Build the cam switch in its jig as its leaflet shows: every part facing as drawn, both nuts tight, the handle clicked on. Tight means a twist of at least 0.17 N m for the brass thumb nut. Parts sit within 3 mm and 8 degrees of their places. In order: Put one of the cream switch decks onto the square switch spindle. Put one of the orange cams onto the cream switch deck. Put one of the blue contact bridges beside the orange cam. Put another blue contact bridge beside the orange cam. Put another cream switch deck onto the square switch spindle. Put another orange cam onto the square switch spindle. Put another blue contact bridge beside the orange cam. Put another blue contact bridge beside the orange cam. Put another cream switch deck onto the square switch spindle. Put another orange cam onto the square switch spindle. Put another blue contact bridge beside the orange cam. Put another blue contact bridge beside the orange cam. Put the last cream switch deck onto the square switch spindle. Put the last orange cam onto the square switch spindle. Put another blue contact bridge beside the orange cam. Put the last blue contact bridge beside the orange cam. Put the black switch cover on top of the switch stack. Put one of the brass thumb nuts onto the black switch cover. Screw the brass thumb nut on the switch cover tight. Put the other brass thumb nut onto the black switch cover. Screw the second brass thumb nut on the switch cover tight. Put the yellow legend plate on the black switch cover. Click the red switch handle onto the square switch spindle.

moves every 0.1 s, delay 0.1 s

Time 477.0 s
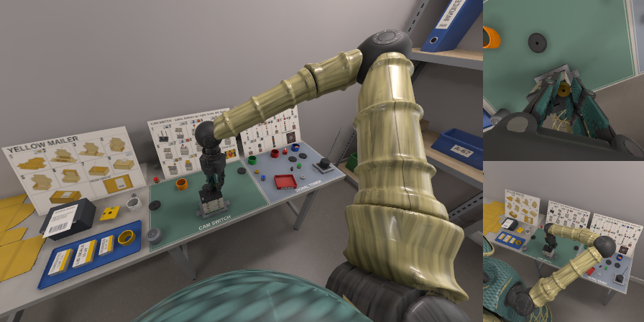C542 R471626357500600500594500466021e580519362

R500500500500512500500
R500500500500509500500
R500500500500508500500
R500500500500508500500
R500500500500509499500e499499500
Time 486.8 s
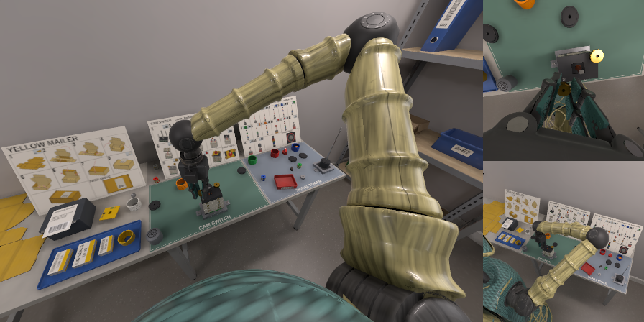C542 R459618341500600499600500496020e567513362

R500514501e494507504
R500508500e496503502
Re499501501
hold
hold
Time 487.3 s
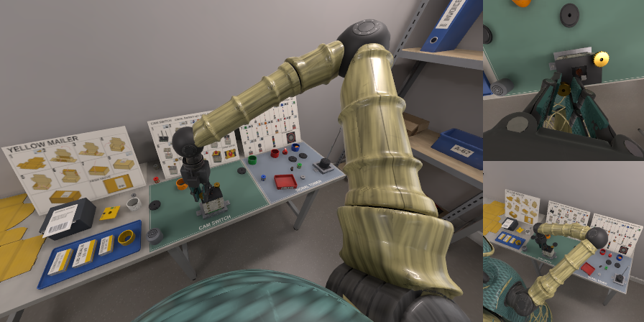C542 R459623341500600500600500496020e566516364

R500501500
R500502499
R500503499
R499504500
R499503500
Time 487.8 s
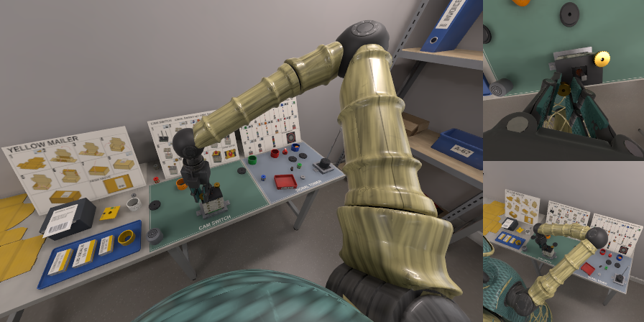C542 R459624341500600500600500496020e566516364

hold
hold
R500501500
R500503500500504500500
R500502500500522499500e496494497
R500500500501541499500e494487493
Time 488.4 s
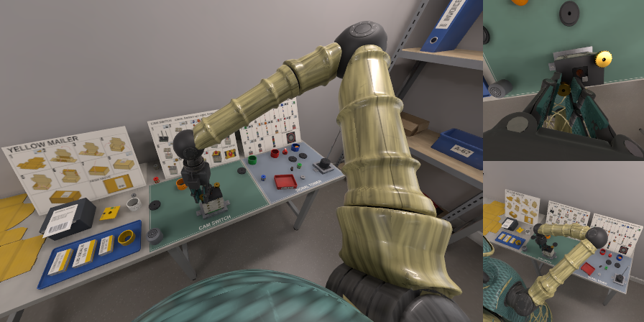C542 R459625341500600500600500493020e565516364

R500500500501550500500
R500500500500552499500e490479489
R500500500500552499500e489480489
R500500500500548499514
R500500500500529499511
